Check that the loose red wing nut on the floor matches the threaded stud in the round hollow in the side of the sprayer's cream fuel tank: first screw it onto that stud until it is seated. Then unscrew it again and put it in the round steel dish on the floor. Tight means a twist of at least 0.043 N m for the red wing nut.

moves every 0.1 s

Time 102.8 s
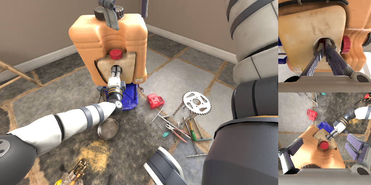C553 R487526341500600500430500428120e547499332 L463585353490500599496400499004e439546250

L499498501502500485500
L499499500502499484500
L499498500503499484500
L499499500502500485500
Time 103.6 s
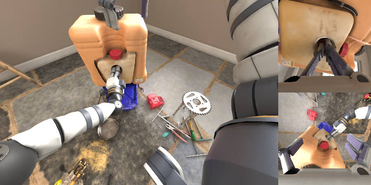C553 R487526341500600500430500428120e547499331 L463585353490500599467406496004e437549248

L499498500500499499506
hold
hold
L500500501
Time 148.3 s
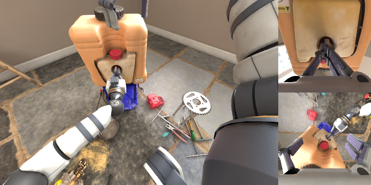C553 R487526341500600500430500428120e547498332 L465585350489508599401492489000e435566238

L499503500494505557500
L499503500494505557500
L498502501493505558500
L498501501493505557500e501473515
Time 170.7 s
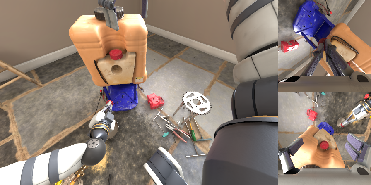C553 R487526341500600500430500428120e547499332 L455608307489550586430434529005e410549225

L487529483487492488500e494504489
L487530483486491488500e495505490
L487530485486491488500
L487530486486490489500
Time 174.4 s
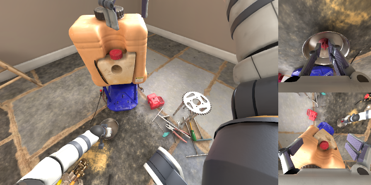C553 R487526341500600500430500428120e547498331 L440675293494597524400494497024e433572232

hold
L500493499
L501482497
L501467495
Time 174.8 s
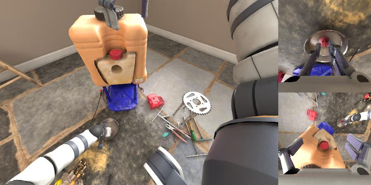C553 R487526341500600500430500428120e547498331 L440670292494597524400494497024e430569232

L501453494e464469495
L501446494e465466493
L501448496e473468495
L500458498
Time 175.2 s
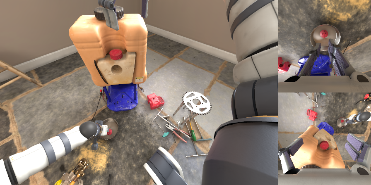C553 R487526341500600500430500428120e547498332 L440649290493597525400494497024e416556229

L500469499
L500482499
L500492500
hold
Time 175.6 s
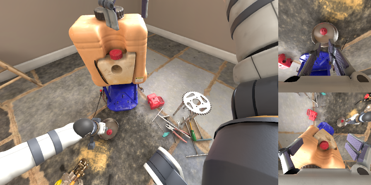C553 R487526341500600500430500428120e547498332 L440643290494597524400494497024e413550229

hold
hold
hold
hold
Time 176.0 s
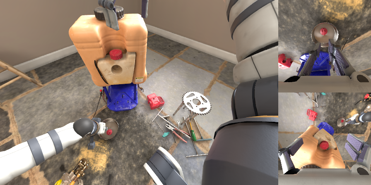C553 R487526341500600500430500428120e547498332 L440643290494597524400494497024e413550229

hold
hold
hold
hold
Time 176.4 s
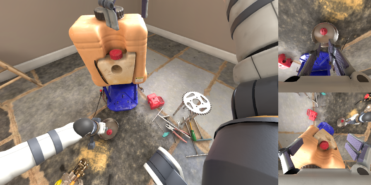C553 R487526341500600500430500428120e547498332 L440643290494597524400494497024e413550229

done
